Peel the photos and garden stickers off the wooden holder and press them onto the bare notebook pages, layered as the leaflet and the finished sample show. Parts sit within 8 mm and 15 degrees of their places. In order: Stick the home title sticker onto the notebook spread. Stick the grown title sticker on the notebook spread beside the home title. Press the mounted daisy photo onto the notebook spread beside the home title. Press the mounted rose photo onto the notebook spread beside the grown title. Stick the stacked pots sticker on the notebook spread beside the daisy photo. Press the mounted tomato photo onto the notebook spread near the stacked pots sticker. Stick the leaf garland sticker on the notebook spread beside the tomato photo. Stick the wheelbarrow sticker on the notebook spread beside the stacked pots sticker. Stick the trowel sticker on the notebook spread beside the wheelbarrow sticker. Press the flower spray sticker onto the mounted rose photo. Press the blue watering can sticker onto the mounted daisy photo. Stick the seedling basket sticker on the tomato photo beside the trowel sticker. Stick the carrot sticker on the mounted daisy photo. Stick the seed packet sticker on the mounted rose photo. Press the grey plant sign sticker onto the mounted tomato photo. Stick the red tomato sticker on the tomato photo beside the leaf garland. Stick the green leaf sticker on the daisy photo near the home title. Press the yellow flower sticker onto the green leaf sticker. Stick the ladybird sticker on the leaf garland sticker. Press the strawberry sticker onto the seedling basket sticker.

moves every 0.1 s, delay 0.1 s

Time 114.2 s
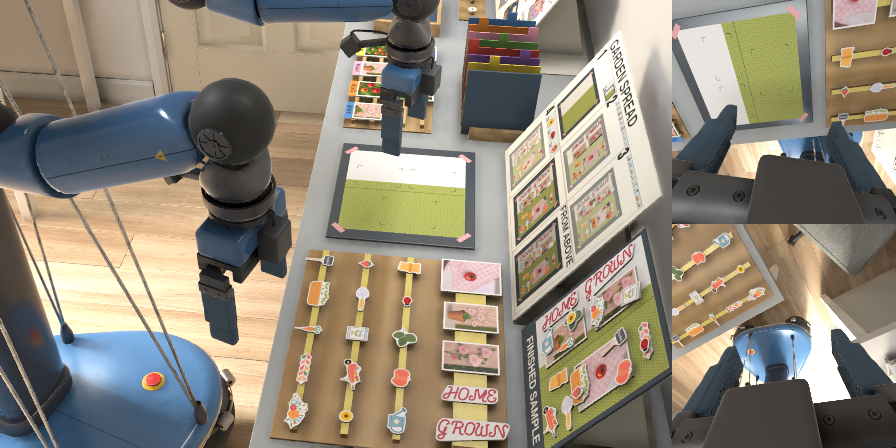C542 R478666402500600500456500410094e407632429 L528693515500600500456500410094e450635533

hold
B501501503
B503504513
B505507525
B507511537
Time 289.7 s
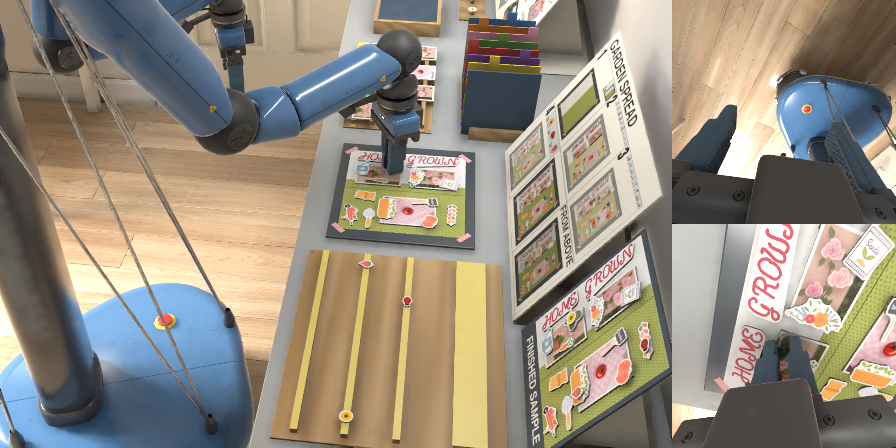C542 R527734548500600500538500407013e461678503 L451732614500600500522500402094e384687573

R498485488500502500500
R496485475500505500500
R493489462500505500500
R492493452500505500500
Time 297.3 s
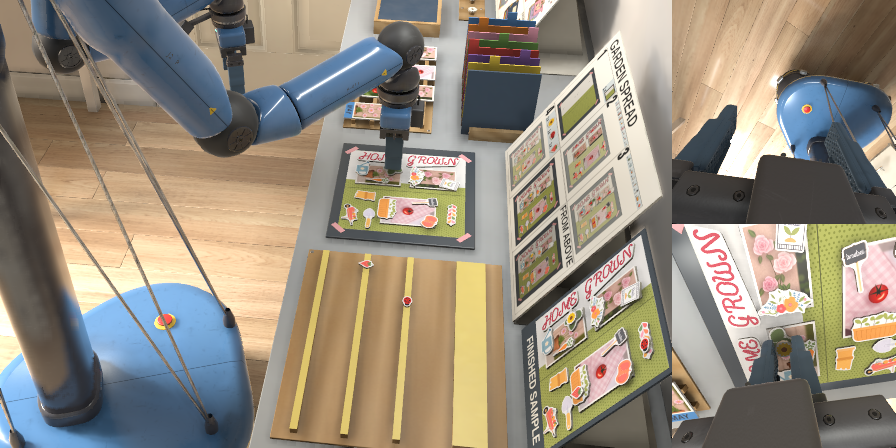C542 R528732548500600499487499401017e462678503 L452732614500600500522500402094e384687573

hold
hold
R498505499
R497509499
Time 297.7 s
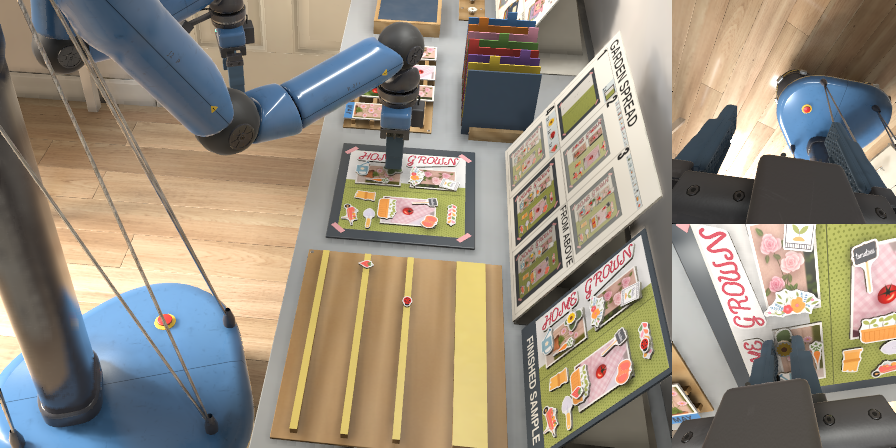C542 R528733548500600500487500401017e461678503 L451732614500600500522500402094e384687573

R498508500
R500505500501500500510
R500502500501500500506
hold
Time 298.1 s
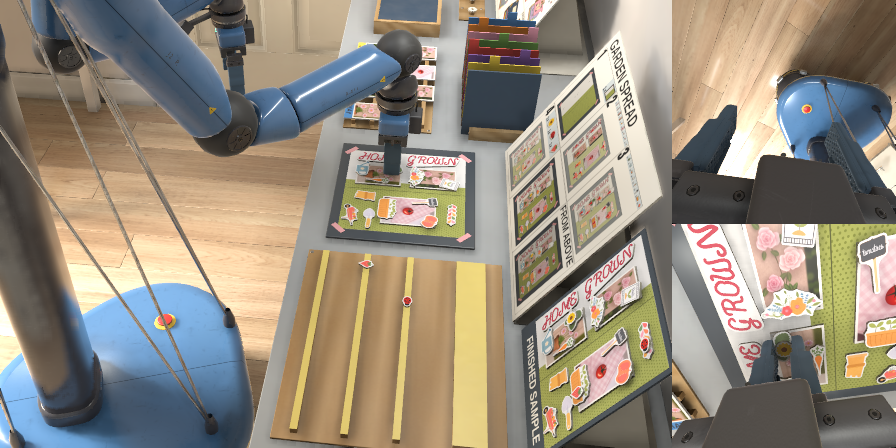C542 R527735548500600500487500401027e461678503 L451732614500600500522500402094e384687573

hold
hold
hold
R500499500
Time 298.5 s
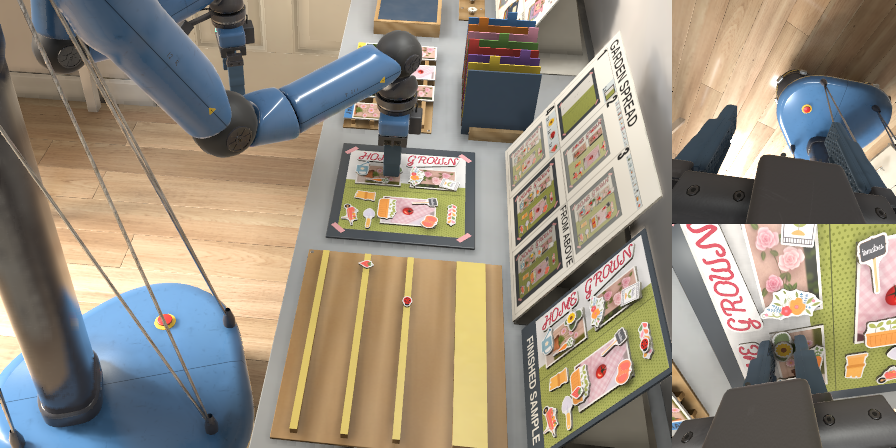C542 R527735548500600500487500401023e461678503 L451732614500600500522500402094e384687573

R500496500
R500494500
R500495500
hold
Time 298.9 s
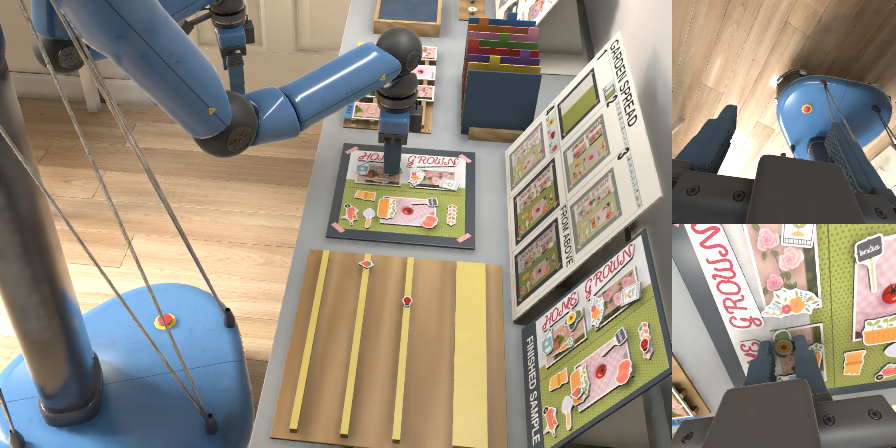C542 R527734548500600500487500401023e461678503 L452732614500600500522500402094e384687573

hold
R500500500500500500483
hold
hold
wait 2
